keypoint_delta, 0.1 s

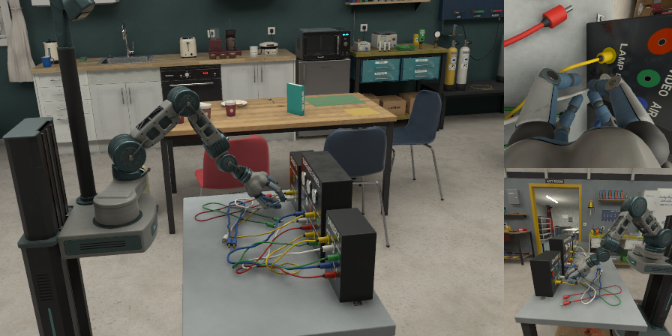R 82 804 1809, 76 64 10, 54 -54 -64, 21, tips 0 -29 158, 12 0 158, 0 11 157, -27 0 158. Base. Camera 862, -1 35 94, 100 3 0

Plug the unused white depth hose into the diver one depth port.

R504502501502498497497503503t500500500i495500500m500498500r500500500
